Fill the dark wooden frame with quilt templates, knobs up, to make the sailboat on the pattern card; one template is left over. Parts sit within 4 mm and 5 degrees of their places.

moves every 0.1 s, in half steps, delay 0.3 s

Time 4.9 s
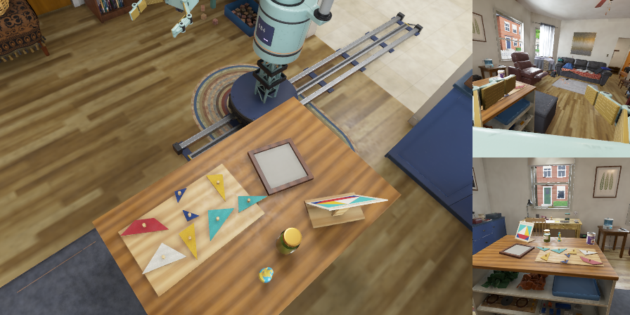C560 R437690497454510412411504546176e471563569

hold
B504500505
B515500518
B529500535
B542499551
B551498562
B555495568
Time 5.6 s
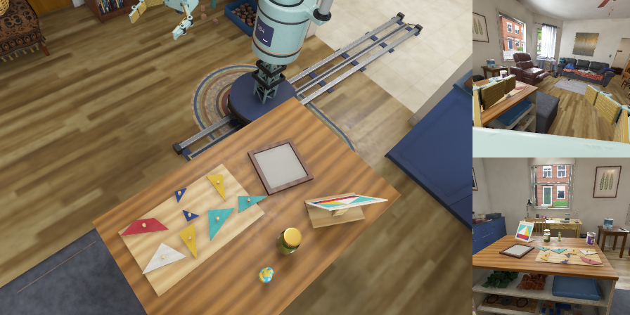C560 R438689490457510410410504543176e470563566

B554492567
B549491561
B539491550
B526493535
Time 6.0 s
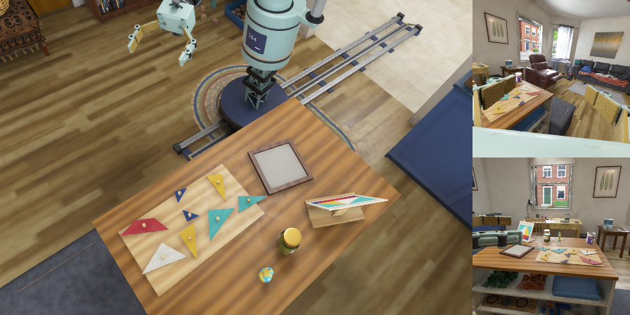C560 R447690451474510404404503527176e465563534

B512496516
hold
hold
hold
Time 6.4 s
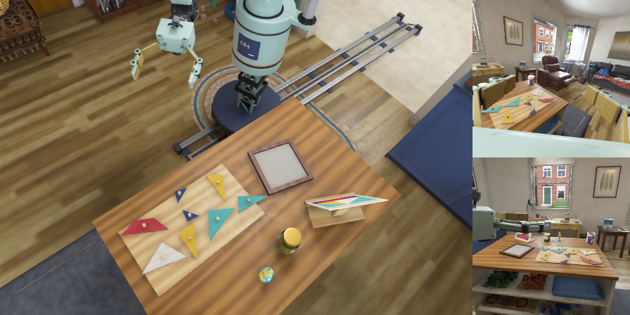C560 R456690427487510401401504514176e463563508

hold
hold
hold
R500496496500496500490
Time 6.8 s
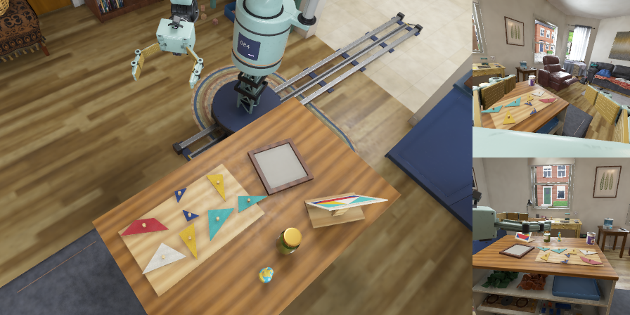C560 R456690428487510401401504514176e463563508

R504490491499492503479
R505480481500484504500
R508474473501476506474
R508466470503468510500
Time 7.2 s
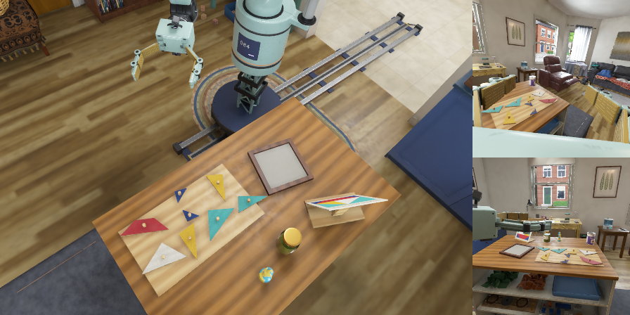C560 R456689427489510401401503512175e463563508

R509464467504464516490
R509464467505464520500
R507466468506468524489
R508468470509470525500
